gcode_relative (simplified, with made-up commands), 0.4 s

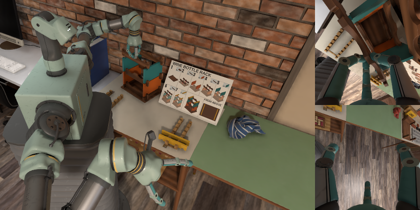R 408 -306 397, 61 26 -75, 56 -81 18, 142, tips 0 -82 147, 71 41 147, -71 41 147. L 276 615 301, 2 3 -100, 69 73 4, 6, tips 0 15 145, 5 -7 143, -5 -7 142. Base. Camera 323 -710 1020, 7 76 -64, 100 -4 6

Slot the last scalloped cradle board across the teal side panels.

T2 G91 G1 X1.2 Y-0.2 Z-8.0 A-0.3 B0.4 C0.0 S16.6
